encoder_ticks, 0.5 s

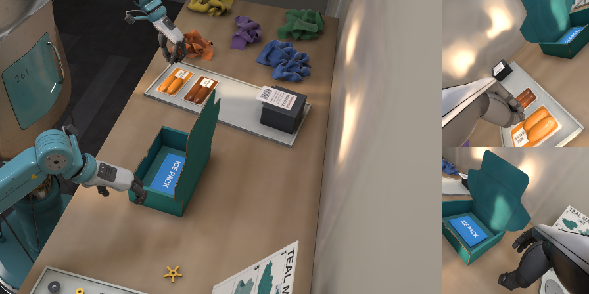R joints 34 43 -23 121 49 -82 33, 472 -209 1006, -4 21 -98, 98 22 0, 59, tips 15 9 124, 21 84 126, 4 84 125. L joints -32 68 28 134 55 -60 30, 366 366 977, 0 -5 -100, -99 11 0, 2, tips 15 -38 125, 21 -51 126, 5 -59 126. Torso joints 356. Base. Camera 838 -803 1883, -16 68 -72, 95 30 7
2430,2543,1783,3421,2608,1115,2424,59,15,9,124,21,84,126,4,84,125,1689,2824,2362,3574,2674,1369,2386,2,15,-38,125,21,-51,126,5,-59,126,356,0,0,2048

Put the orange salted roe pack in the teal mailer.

2430,2543,1783,3421,2608,1115,2424,60,16,9,124,21,84,126,4,84,125,1701,2823,2288,3543,2630,1422,2385,47,15,-13,125,21,-81,126,4,-77,125,356,0,0,2048
